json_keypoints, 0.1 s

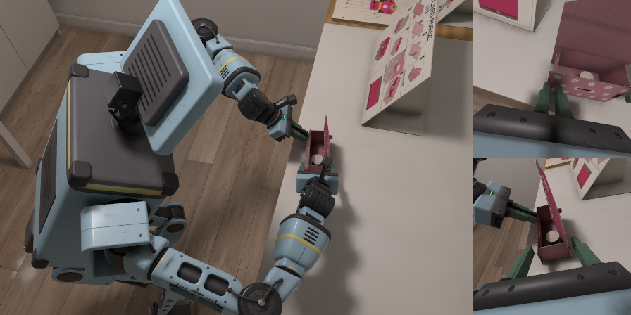R 606 -49 852, 28 80 -54, 94 -33 0, 75. L 604 94 824, 68 -22 -70, -33 -94 -3, 12. Base. Camera 322 -755 2050, 4 56 -83, 98 -19 -8
{"right": {"points": [572.9, -144.2, 916.0, 561.8, -33.0, 851.5, 651.1, -64.3, 851.7]}, "left": {"points": [522.2, 119.7, 908.1, 598.5, 78.9, 823.5, 608.8, 108.8, 824.3]}, "base": [0.0, 0.0, 0.000]}

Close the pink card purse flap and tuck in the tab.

{"right": {"points": [574.6, -146.8, 930.2, 564.7, -32.7, 871.0, 653.9, -64.0, 871.2]}, "left": {"points": [522.3, 119.6, 907.9, 600.5, 84.3, 823.4, 607.0, 103.2, 824.0]}, "base": [0.1, -0.1, 0.000]}
